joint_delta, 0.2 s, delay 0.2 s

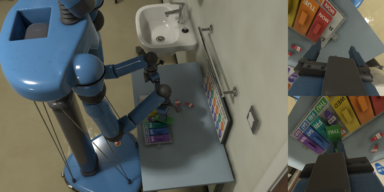R joints -30 2 110 0 -112 -122, 393 -39 62, 0 -1 -100, 47 88 0, 13. L joints -3 -11 123 0 -112 -148, 355 201 63, 0 -1 -100, -49 87 -1, 94. Torso joints 659. Base. Camera 243 -975 1440, 3 62 -78, 99 -10 -4

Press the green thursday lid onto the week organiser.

R431469512503521296495 L608508504497487485500 B500500500
